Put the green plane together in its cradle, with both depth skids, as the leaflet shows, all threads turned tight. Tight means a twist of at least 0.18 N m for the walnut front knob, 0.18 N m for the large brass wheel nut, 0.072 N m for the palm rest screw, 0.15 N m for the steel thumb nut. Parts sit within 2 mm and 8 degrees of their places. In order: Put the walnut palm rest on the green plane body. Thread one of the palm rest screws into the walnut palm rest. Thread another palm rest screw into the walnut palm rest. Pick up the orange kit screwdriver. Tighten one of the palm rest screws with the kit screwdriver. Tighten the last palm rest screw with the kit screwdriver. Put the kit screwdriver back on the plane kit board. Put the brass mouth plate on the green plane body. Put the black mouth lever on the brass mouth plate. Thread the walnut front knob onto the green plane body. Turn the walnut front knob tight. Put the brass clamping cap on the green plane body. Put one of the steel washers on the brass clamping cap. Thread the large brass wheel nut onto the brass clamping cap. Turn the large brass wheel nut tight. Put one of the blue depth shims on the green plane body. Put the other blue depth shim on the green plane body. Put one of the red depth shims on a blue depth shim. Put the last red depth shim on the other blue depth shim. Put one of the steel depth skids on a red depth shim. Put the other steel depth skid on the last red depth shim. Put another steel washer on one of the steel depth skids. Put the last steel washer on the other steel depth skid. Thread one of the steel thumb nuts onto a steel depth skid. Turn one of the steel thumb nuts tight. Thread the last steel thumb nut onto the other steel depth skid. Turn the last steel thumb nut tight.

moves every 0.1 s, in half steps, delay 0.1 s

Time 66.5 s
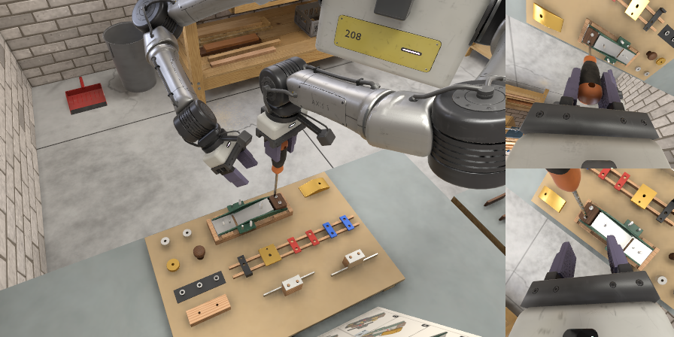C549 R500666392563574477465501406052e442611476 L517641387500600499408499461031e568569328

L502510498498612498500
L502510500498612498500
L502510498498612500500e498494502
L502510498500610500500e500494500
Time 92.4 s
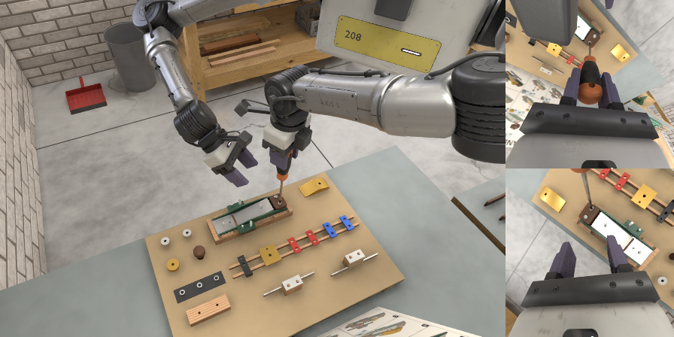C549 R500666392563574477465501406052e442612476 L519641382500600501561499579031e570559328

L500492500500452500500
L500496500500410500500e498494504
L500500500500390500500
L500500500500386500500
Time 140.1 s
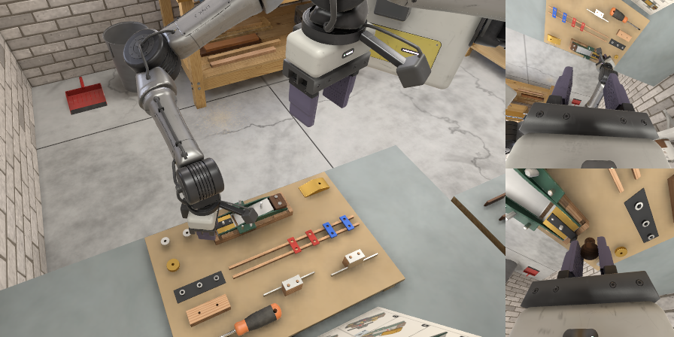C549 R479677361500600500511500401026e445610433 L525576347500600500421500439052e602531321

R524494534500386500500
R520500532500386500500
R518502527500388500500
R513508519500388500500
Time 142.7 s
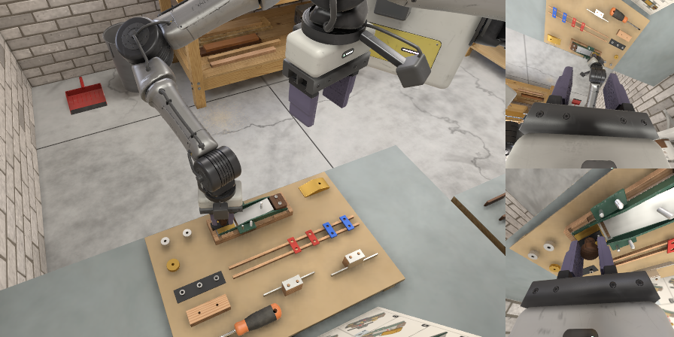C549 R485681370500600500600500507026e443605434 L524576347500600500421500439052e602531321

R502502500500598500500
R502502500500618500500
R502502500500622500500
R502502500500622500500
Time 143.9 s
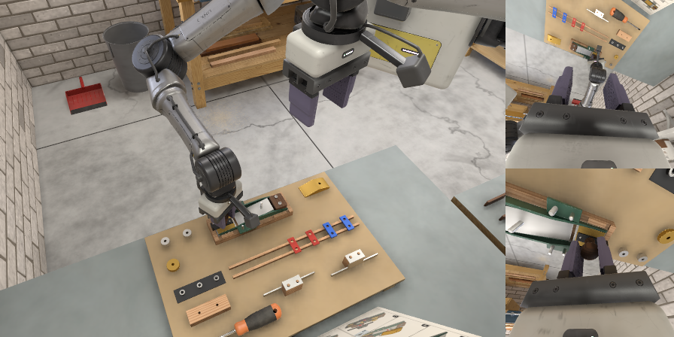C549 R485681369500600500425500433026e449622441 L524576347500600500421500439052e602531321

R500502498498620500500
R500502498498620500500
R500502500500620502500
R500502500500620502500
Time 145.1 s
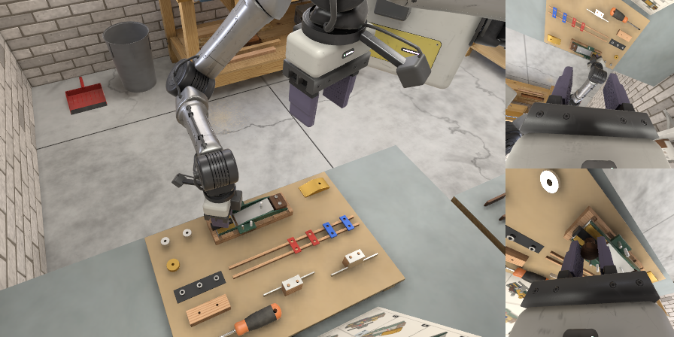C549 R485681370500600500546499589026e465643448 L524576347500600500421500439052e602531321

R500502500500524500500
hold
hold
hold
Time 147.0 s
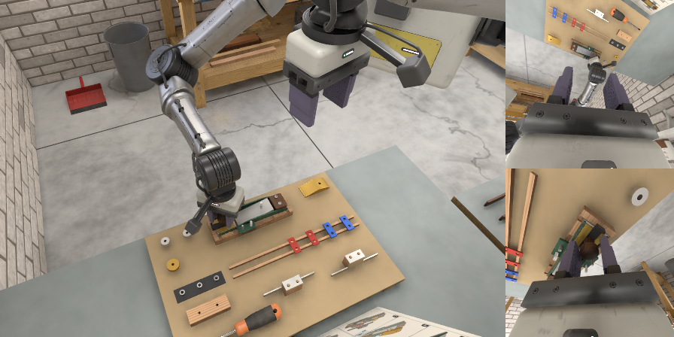C549 R485681370499600500400499501033e451626443 L524576347500600500421500439052e602531321

R500500500500382500500
R498498500500382500500
R502500500502380500500
R500500500500380500500
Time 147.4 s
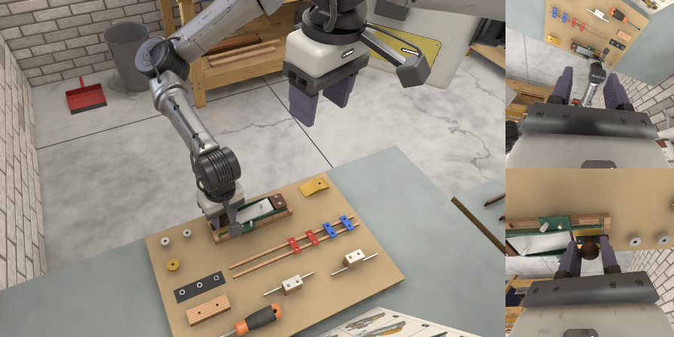C549 R485681370500600500428500430033e447619441 L524576347500600500421500439052e602531321

R500500500500380500500
R500500500500382500500
R500500500500382500500
R500500500500382500500e489468483
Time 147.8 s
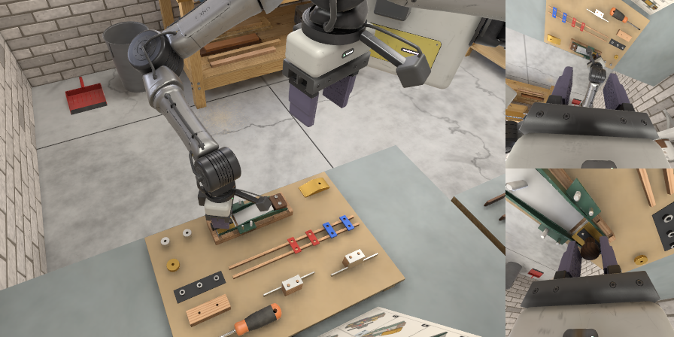C549 R485681370500600500521500402033e445614438 L525576347500600500421500439052e602531321

R500500500500380500500
R500498498500380500500
R500498500502382500500
R500500500502382500500
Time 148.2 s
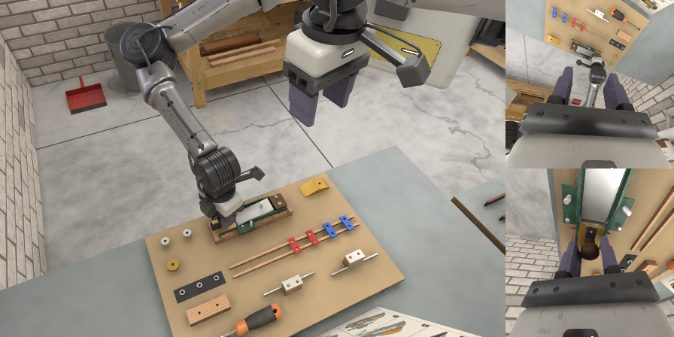C549 R485681369500600500590500456033e444608435 L525576347500600500421500439052e602531321

R500500500500390500481
R500500500500430500500
R502500500500474500500
hold
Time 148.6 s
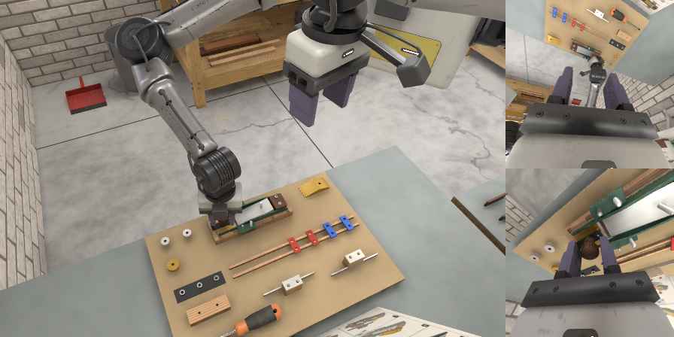C549 R485681370500600500600500507027e443605433 L524576347500600500421500439052e602531321

hold
hold
R500500500500508500500
R500500500500550500500
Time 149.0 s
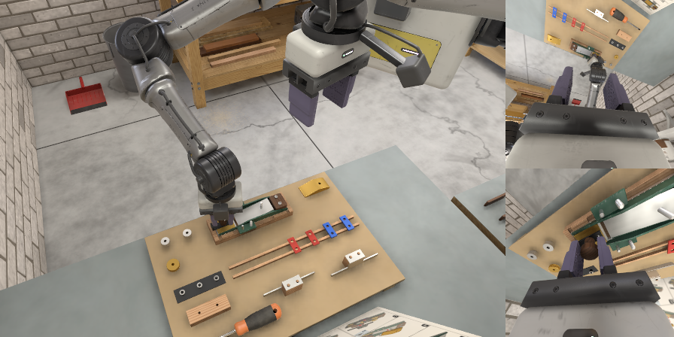C549 R485681370500600500600500507026e443605433 L524576347500600500421500439052e602531321

R500500500500594500500
R502500500498614500500
R502500500498618500500e505520512
R502500500500620500500
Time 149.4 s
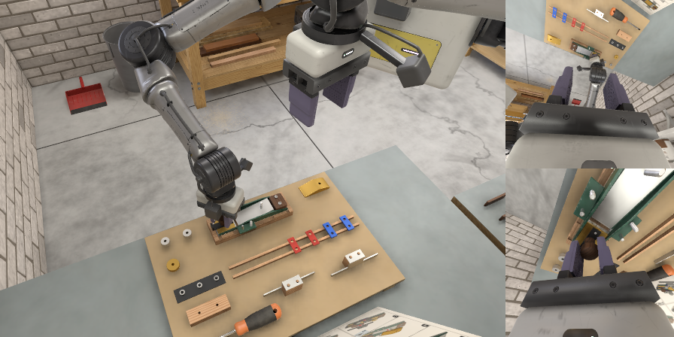C549 R485681370500600500581500442026e444610436 L524576347500600500421500439052e602531321

R500500500500620500500
R500500500498620500500
R500500500500620500500
R500500500500618500500
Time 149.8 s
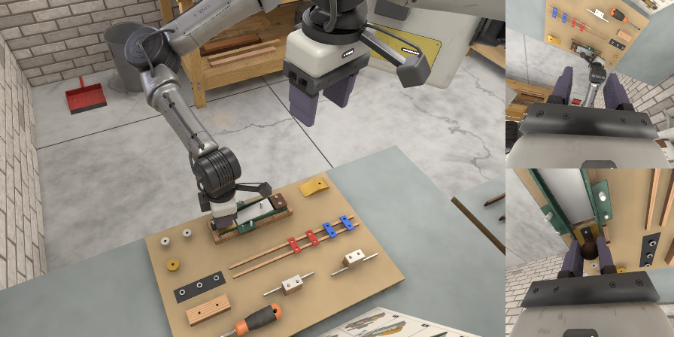C549 R485681370500600500505500400026e446616439 L525576347500600500421500439052e602531321

R502500500498618500500
R502500500498618500500e509522511
R502500500498620500500
R500500500500620500500
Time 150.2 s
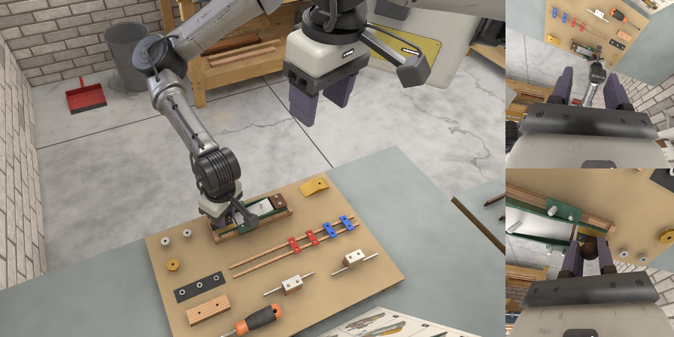C549 R485681370500600500425500434026e448621441 L524576347500600500421500439052e602531321

R500500500500618500500
R500500500500620500500
R502500500500620500500
R502500500500620500500e517528509
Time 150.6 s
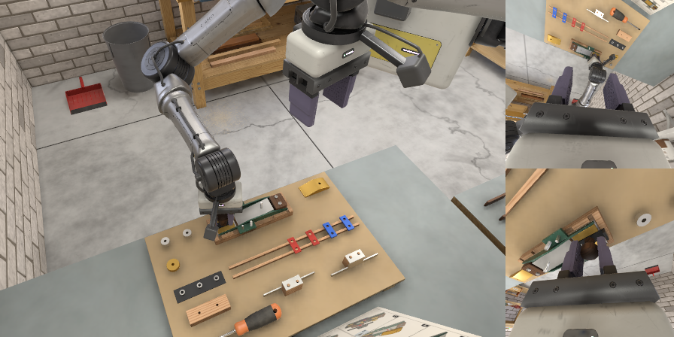C549 R485681370500600500401500517026e452628444 L524576347500600500421500439052e602531321

R502500500500618500500
R502500500500618500500
R502500500500620500500
R502500500500620500500
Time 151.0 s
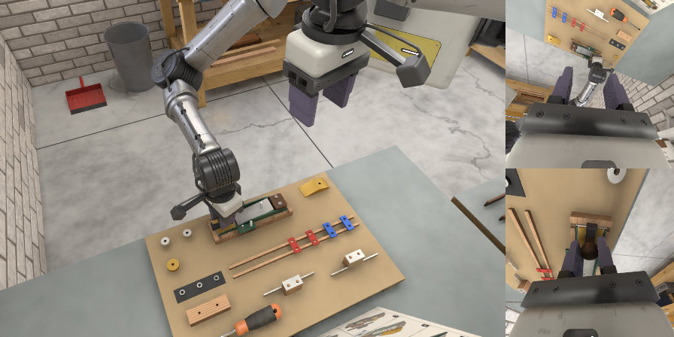C549 R485681370500600500462500592026e457635446 L524576347500600500421500439052e602531321

R502500500500620500500
R502500500500618500500e532532506
R502500500500610500510
R502500500500570500507
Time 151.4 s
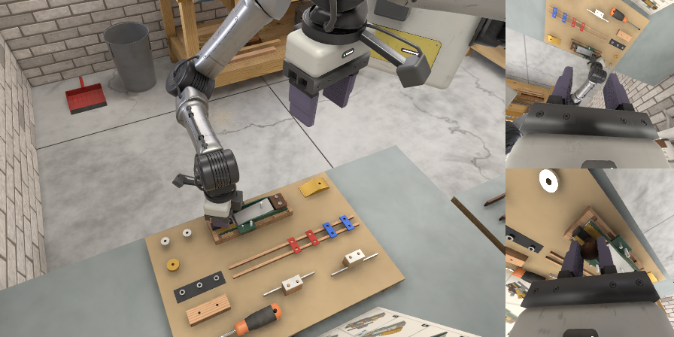C549 R485681370500600500546500589026e464642448 L524576347500600500421500439052e602531321

hold
hold
hold
hold
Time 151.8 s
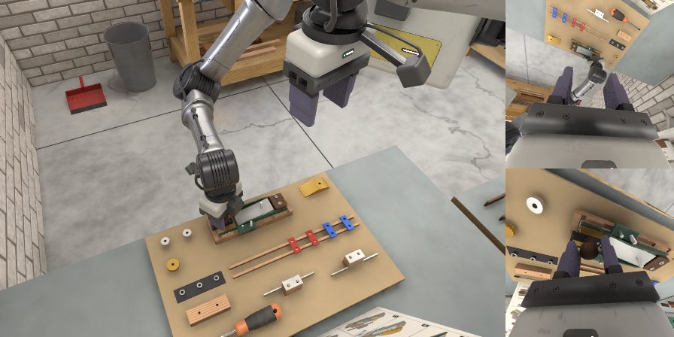C549 R485681370500600500556500583033e466644448 L524576347500600500421500439052e602531321

R500500500500500500500
hold
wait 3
R500500500500450500500
R500500500500400500500
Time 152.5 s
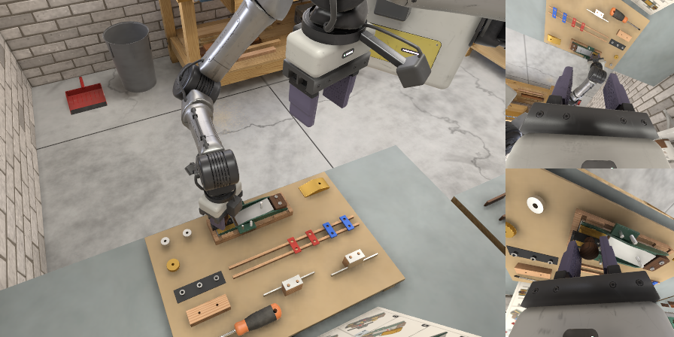C549 R485681370500600500552500585033e464642448 L525576347500600500421500439052e602531321

R498498498500382500500
R498498500500382500500e463460489
R500500500500382500500
R500500500500380500500
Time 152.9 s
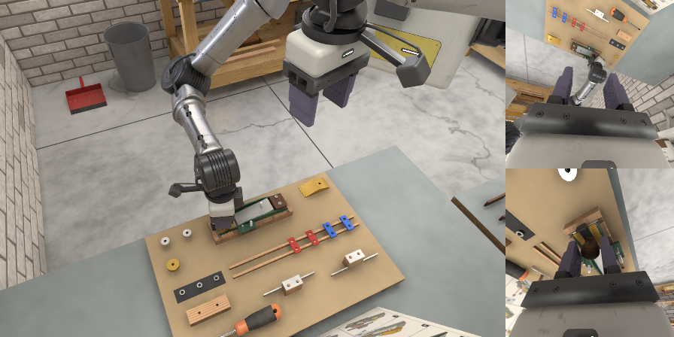C549 R485681369500600500468500595033e457634446 L525576347500600500421500439052e602531321

R500500500502380500500
R500500500502382500500
R500500500500382500500
R500498500500382498500e479464488
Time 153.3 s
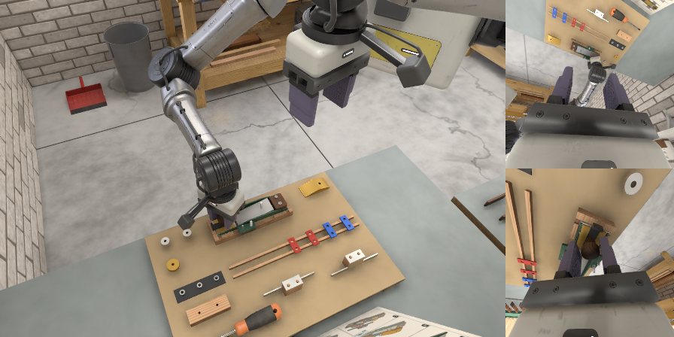C549 R485681370499600500403499523033e452628444 L524576347500600500421500439052e602531321

R500498500500382500500
R498500498500380500500
R500500500500380500500
R500500500500382500500
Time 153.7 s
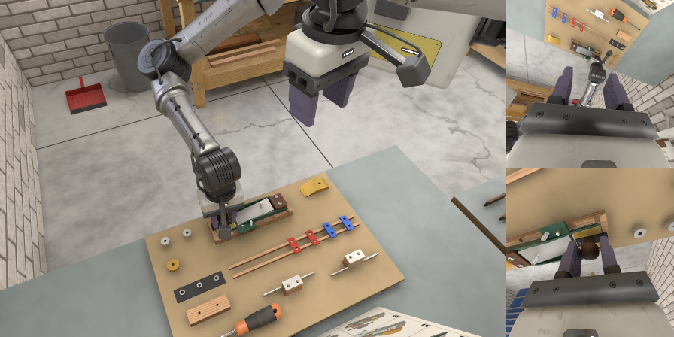C549 R485681369500600500421500438033e448621441 L525576347500600500421500439052e602531321

R500500500500382500500
R500500500502382500500
R500500500502380500500e487468483
R500500500500380500500
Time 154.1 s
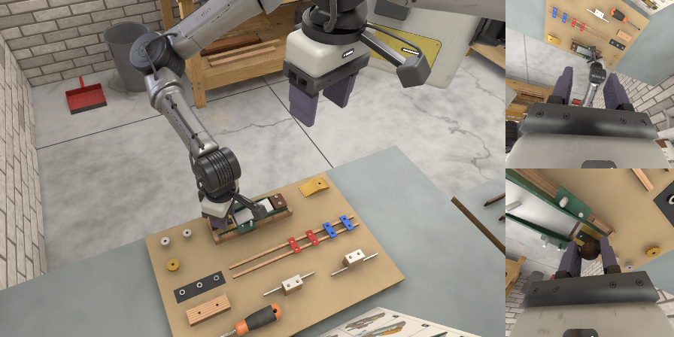C549 R485681369500600500499500400033e446615438 L525576347500600500421500439052e602531321

R500498500500380500500
R500498500500382500500
R500500500500382500500
R500500500500382500500
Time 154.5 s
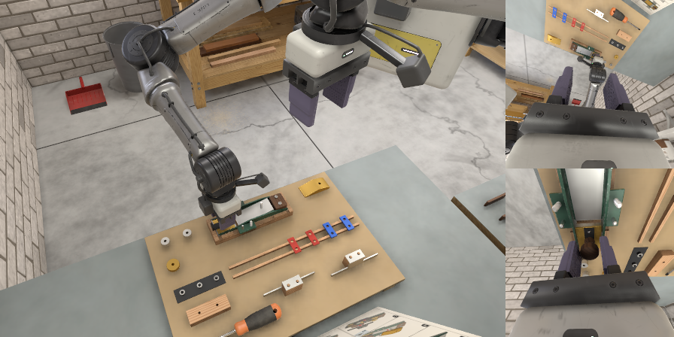C549 R485681369500600500570500428033e444609436 L525576347500600500421500439052e602531321

R500500500500380500500
R500500500500388500481
R500500500500430500500
hold
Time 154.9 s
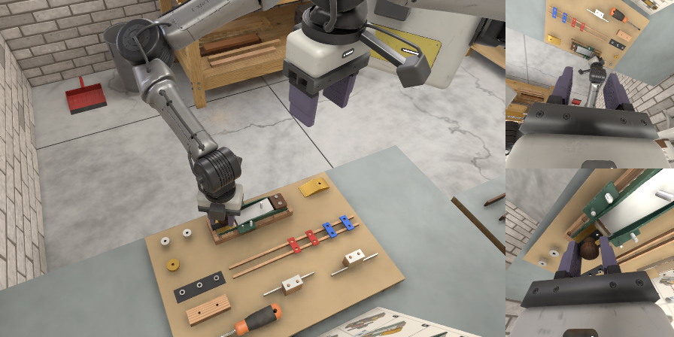C549 R485681369500600500600500503033e443605433 L524576347500600500421500439052e602531321

R500500500500496500500
hold
hold
R500500500500508500500
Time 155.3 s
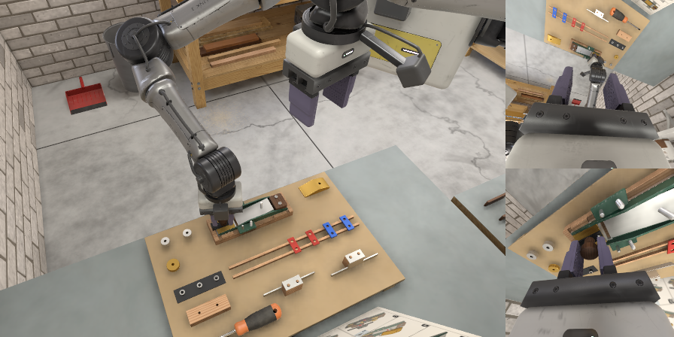C549 R485681369500600500600500508025e443605433 L524576347500600500421500439052e602531321

R500500500500550500500e502504500
R500500500500596500500
R500500500500616500500
R500500500500618500500
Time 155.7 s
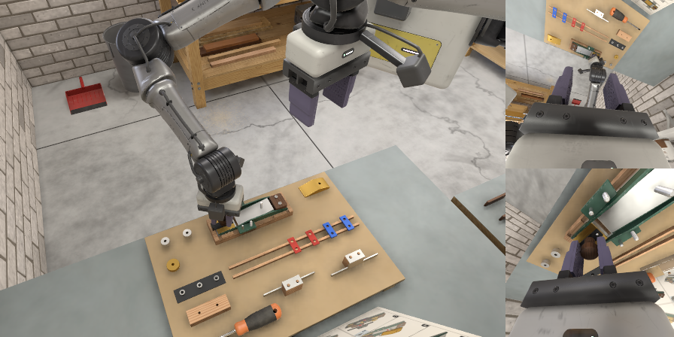C549 R485681370500600500587500451025e444608435 L524576347500600500421500439052e602531321

R500500500500618500500
R502500498500620500500
R502500498500620500500
R502500500498618500500e507520511
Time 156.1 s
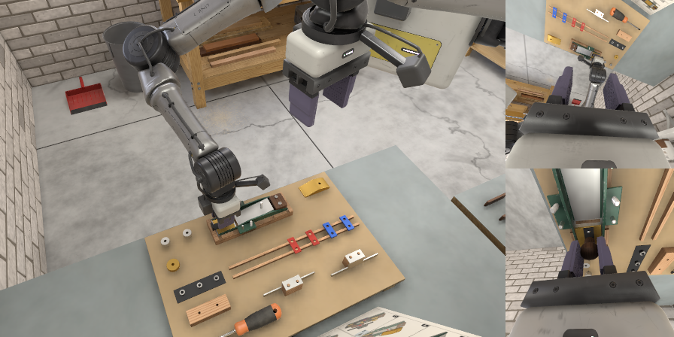C549 R485681369500600500527500404025e446614438 L524576347500600500421500439052e602531321

R500500500498618500500
R500500500498620500500
R500500500498620500500
R500500500500620500500
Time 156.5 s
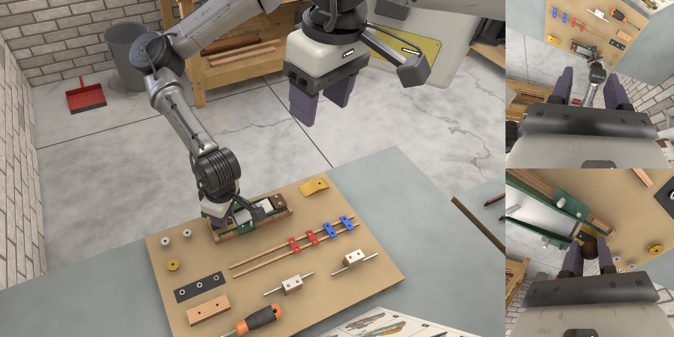C549 R485681370500600500442500419025e448619441 L525576347500600500421500439052e602531321

R500500498500620500500
R502500498500618500500
R500500498500618500500e513526509
R500500500500620500500
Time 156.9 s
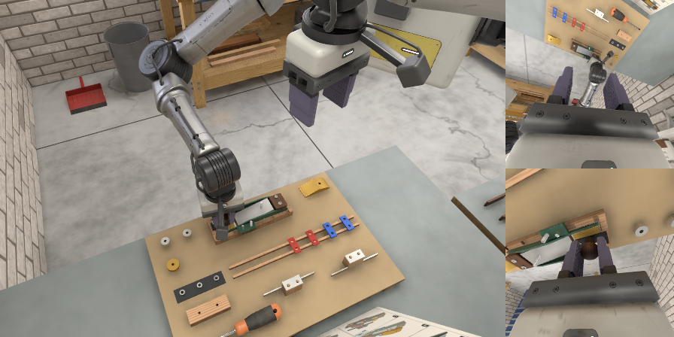C549 R485681369500600500400500506025e451626443 L525576347500600500421500439052e602531321

R500500500500620502500
R500500500500620502500
R500500500500618500500
R500500500500618500500e523530510
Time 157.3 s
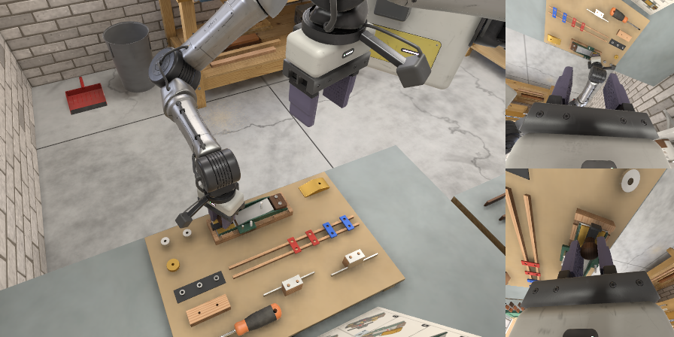C549 R485681370500600500442500581025e456633446 L525576347500600500421500439052e602531321

R500500498500620500500
R502500498500620500500
R502500498500620500500
R502500500500612500510e534532507
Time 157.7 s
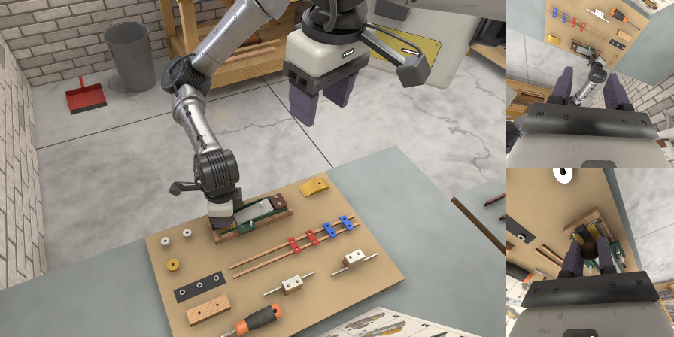C549 R485681369500600500517500599025e463641448 L524576347500600500421500439052e602531321

R500500500500568500507
R500500500500524500500
hold
hold
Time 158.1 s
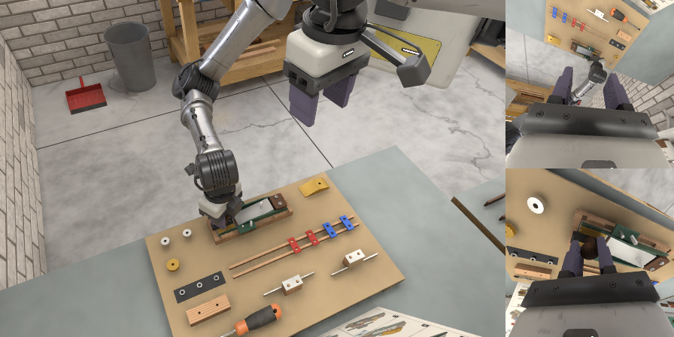C549 R485681369500600500556499583032e465643448 L524576347500600500421500439052e602531321

hold
hold
hold
R500500500500450500500
R500500500500400500500
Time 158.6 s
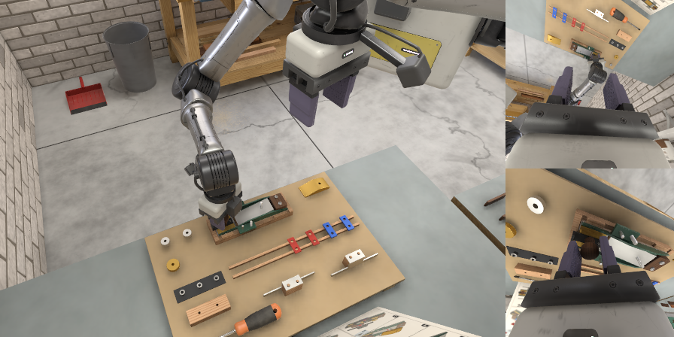C549 R485681369500600500543500590032e464642448 L525576347500600500421500439052e602531321

R498498500500382500500
R500498500500382500500
R500500500500382500500e467460489
R500500500500380500500
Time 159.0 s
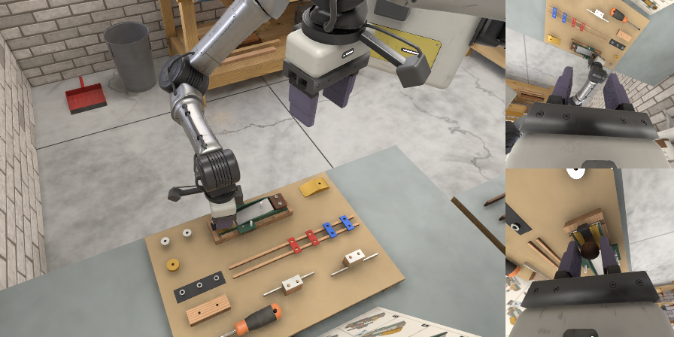C549 R485681369500600500457500590032e457634446 L525576347500600500421500439052e602531321

R498500500500380500500
R502500500500382500500
R500500500502382500500
R500500500502380500500
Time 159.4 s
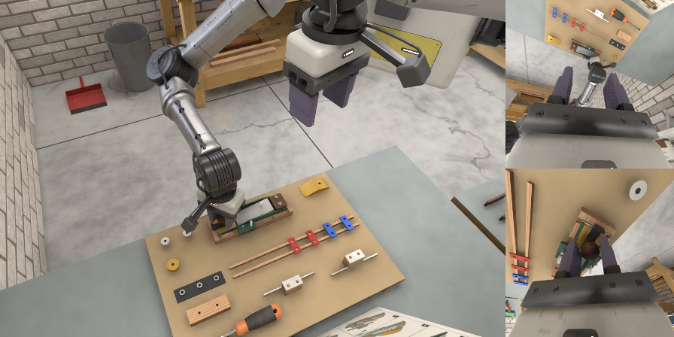C549 R485681370499600500403499523032e452627444 L525576347500600500421500439052e602531321

R500500498500382500500
R500498500500382498500e481466487
R500498500500382500500
R498500500500380500500
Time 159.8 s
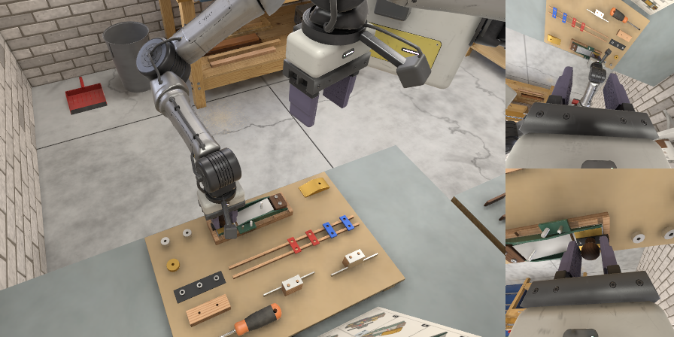C549 R485681369500600499428499430032e448620441 L524576347500600500421500439052e602531321

R500500500500380500500
R500500500500380500500
R500500500500382500500
R500500500500382500500
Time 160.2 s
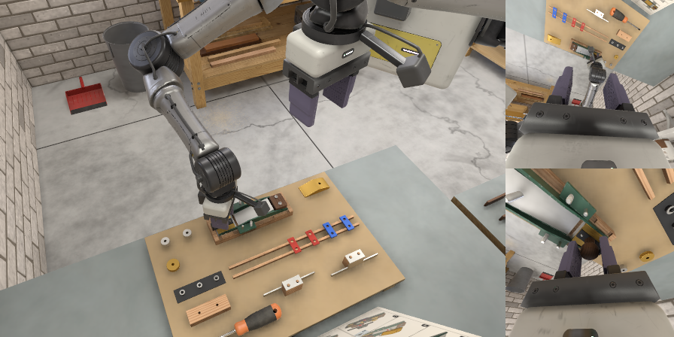C549 R485681369500600499499499400032e446615439 L524576347500600500421500439052e602531321

R500498500500380500500e489468483
R500498500500380500500
R500500500500380500500
R500500500500382500500
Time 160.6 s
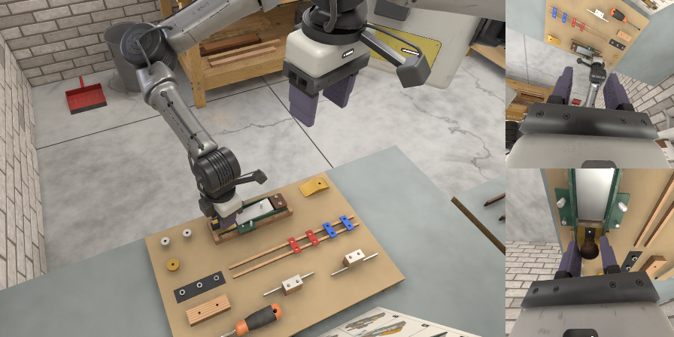C549 R485681370501600500584499446032e444609435 L524576347500600500421500439052e602531321

R500500500500382500500
R500500500500390500481
R500500500500430500500
R500500500500474500500
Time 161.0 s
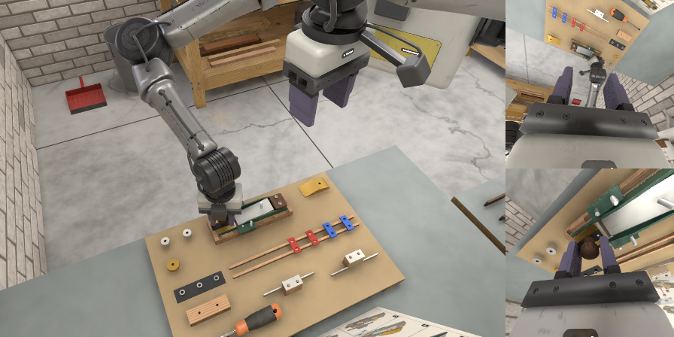C549 R485681369501600500600499507027e443605433 L524576347500600500421500439052e602531321

hold
hold
hold
R500500500500508500500
R500500500500550500500
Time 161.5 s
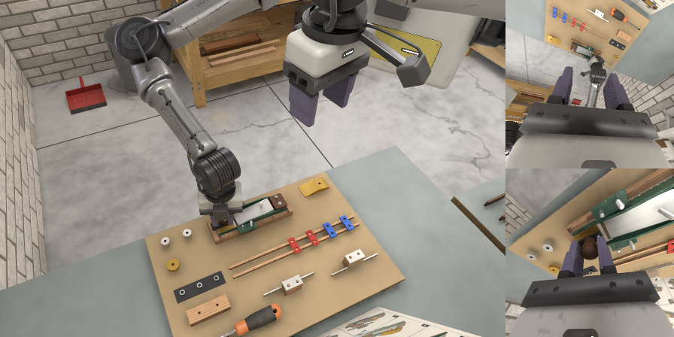C549 R485681369501600500600499507025e443605433 L524576347500600500421500439052e602531321

R500500500500596500500
R500500498500616500500e505518508
R500500498500618500500
R500500498500618500500
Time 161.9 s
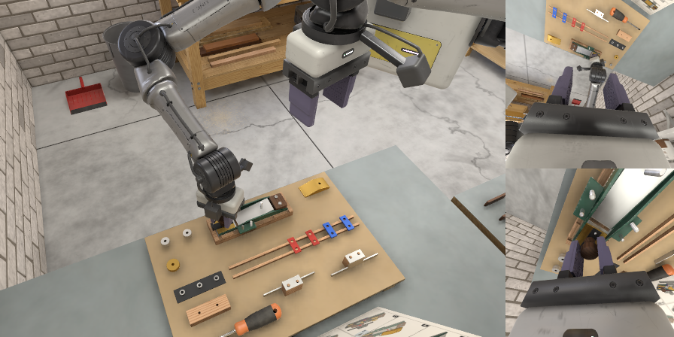C549 R485681369500600500574500433025e444609435 L524576347500600500421500439052e602531321

R500500500500620500500
R500500500500620500500
R500500500500618500500
R500500500500620500500
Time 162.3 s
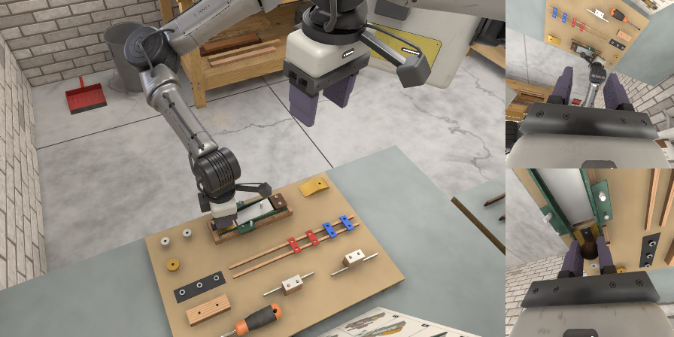C549 R485681369500600500494500400026e446615439 L525576347500600500421500439052e602531321

R502500500500620500500e509522509
R502500500500618500500
R502500500500620500500
R502500500500620500500
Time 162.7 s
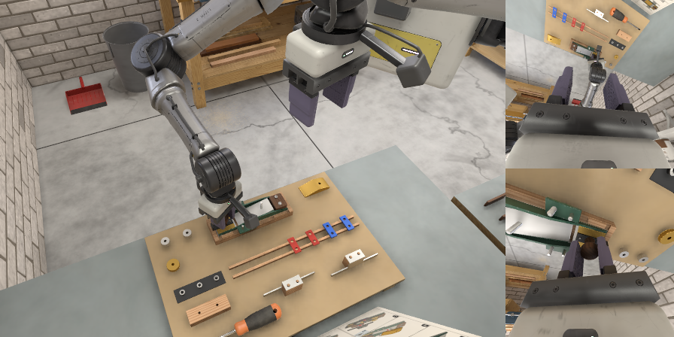C549 R485681369500600500418500442026e448621441 L524576347500600500421500439052e602531321

R502500498498620500500
R502500498498618500500
R500500500500618500500e515526509
R500500500500620500500
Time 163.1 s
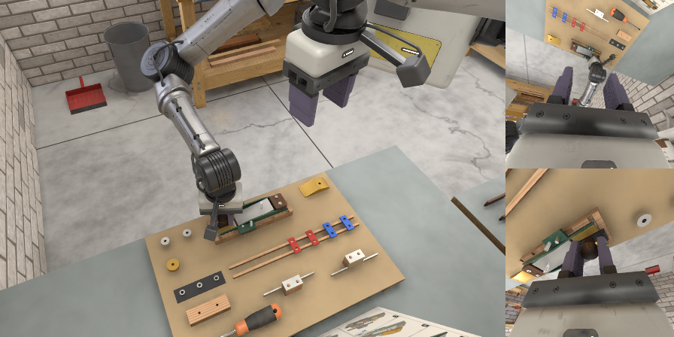C549 R485681369500600500401500517025e452627444 L524576347500600500421500439052e602531321

R500500500500618500500
R500500500500618500500
R500500500500620500500
R502500498500620500500e525532510
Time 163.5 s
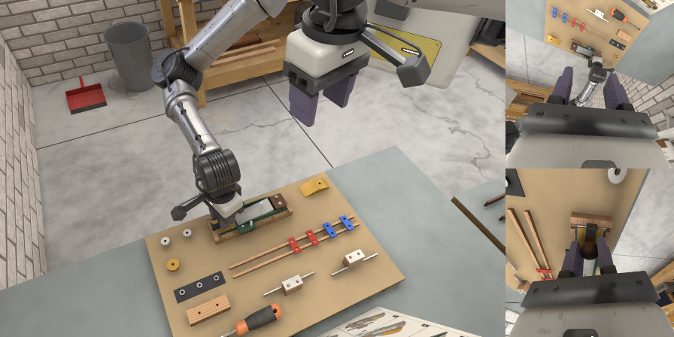C549 R485681370500600500452500587025e457635446 L525576347500600500421500439052e602531321

R502500498500618500500
R502500498500620500500
R502500500500612500510
R500500500500570500507
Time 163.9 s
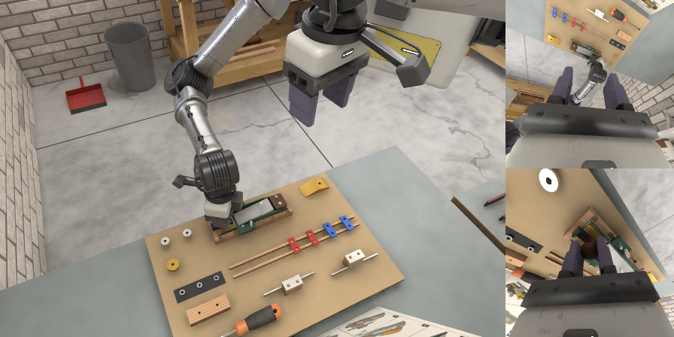C549 R485681369500600501546499589025e464642448 L524576347500600500421500439052e602531321

hold
hold
hold
hold
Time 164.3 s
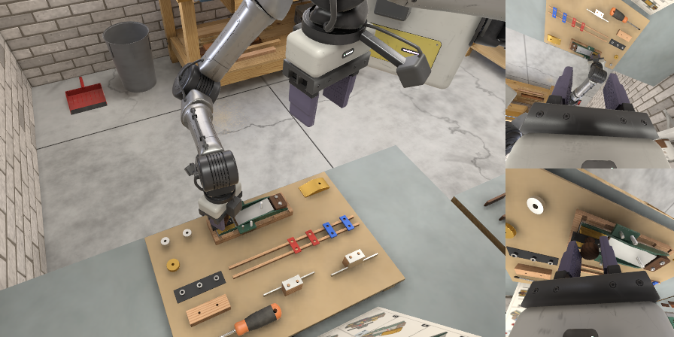C549 R485681369500600501556499583032e465643448 L524576347500600500421500439052e602531321

hold
hold
R500500500500452500500
R500500500500402500500e464466493
R500498500500384500500
